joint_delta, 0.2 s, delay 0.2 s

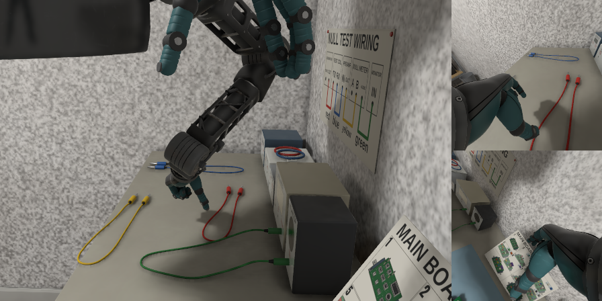R joints 50 40 -37 138 64 -97 18, 390 -96 464, 8 -10 -99, 60 80 -3, 96, tips 15 -12 123, 21 106 124, 4 106 125, -13 107 122. L joints 28 59 -111 125 42 -94 -99, 25 338 71, 13 41 -90, 95 -30 0, 46, tips 15 -5 123, 15 -89 124, 7 -43 74, -10 -40 66. Torso joints 688. Base. Camera 587 -414 495, -51 81 -30, 84 54 2

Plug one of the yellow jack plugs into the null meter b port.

L404558514503511660652501t500500500i501499500m500500500r500500500 B500500500
